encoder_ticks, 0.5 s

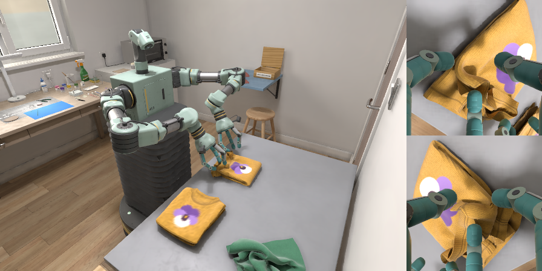R joints 91 35 -96 119 -152 89 62, 549 -100 853, 55 14 -82, -83 0 -56, 42, tips 0 -29 147, 25 15 147, -25 15 146. L joints 94 29 -102 120 -153 87 77, 535 57 847, 55 -15 -82, 83 10 54, 48, tips 0 32 147, 28 -16 147, -28 -16 146. Torso joints 251. Base. Camera 986 -830 1483, -50 71 -50, 82 57 -2
3081,2451,953,3406,317,3056,2750,42,0,-29,147,25,15,147,-25,15,146,3118,2374,889,3412,307,3042,2926,48,0,32,147,28,-16,147,-28,-16,146,251,0,0,2048

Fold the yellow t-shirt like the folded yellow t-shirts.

3134,2415,984,3285,542,3093,2598,42,0,-28,146,25,15,147,-25,15,147,3147,2470,964,3407,527,3002,2796,48,0,32,147,27,-16,147,-28,-15,146,251,0,0,2048
